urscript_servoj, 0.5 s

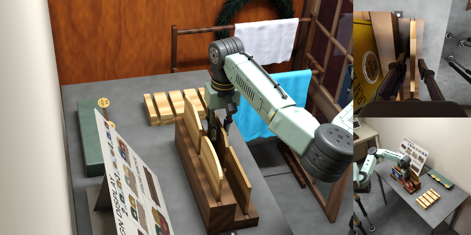R joints -73 100 75 122 -106 -97 14, 608 69 111, 0 0 -100, -91 -42 0, 26. Torso joints 614. Base. Camera 538 1165 1006, 13 -78 -62, -98 -19 2
servoj([-1.2729, 1.7409, 1.3105, 2.1380, -1.8568, -1.6969, 0.2362])
rq_move(199)
set_torso([0.614])
set_base([0.000, 0.000, 0.0000])

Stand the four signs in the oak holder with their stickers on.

servoj([-1.2636, 1.8080, 1.2095, 2.0726, -1.9593, -1.7627, 0.2515])
